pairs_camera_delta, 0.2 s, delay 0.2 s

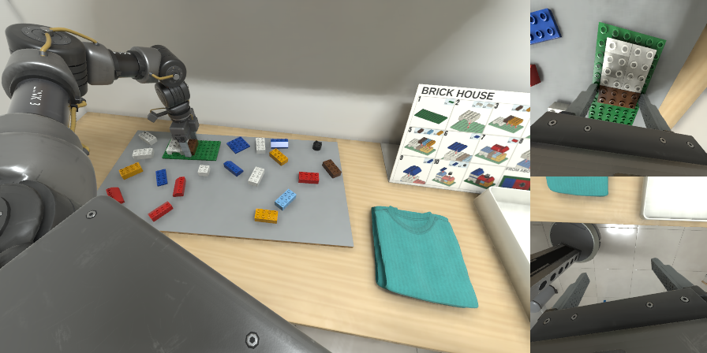R 486 256 206, 0 63 78, 100 -8 6, 110. L -264 -112 820, 0 63 78, 6 -78 63, 74. Base. Head 32 51. Camera 605, 0 -63 -78

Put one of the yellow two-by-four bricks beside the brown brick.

R: position x=+0 y=+0 z=+0 | L: position x=+4 y=-10 z=-19 rotation rx=+0.0 ry=+2.2 rz=+2.4
